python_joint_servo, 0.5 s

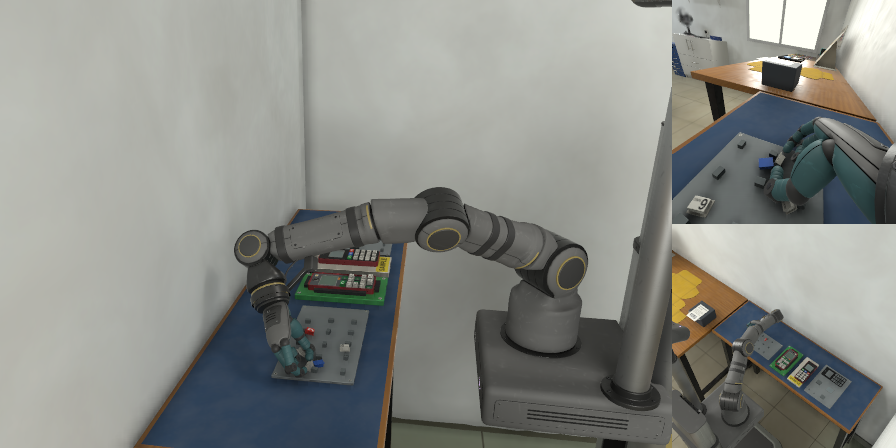R joints -33 58 -33 55 71 100 -72, 459 272 6, -58 3 -82, 5 100 0, 13, tips 14 22 90, 14 57 92, 6 36 62. Torso joints 400. Base. Camera 277 1026 538, 17 -92 -35, -98 -18 0
arm.servo_j([-0.577, 1.020, -0.572, 0.961, 1.238, 1.737, -1.262])
arm.gripper.move(0.013)
arm.move_thumb(0.014, 0.022, 0.090)
arm.move_index(0.014, 0.057, 0.092)
arm.move_middle(0.006, 0.036, 0.062)
torso.move(0.400)
base.move(0.000, 0.000, 0.000)

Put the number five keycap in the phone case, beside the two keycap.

arm.servo_j([-0.581, 1.017, -0.572, 0.974, 1.236, 1.731, -1.270])
arm.move_thumb(0.014, 0.021, 0.090)
arm.move_index(0.015, 0.057, 0.092)
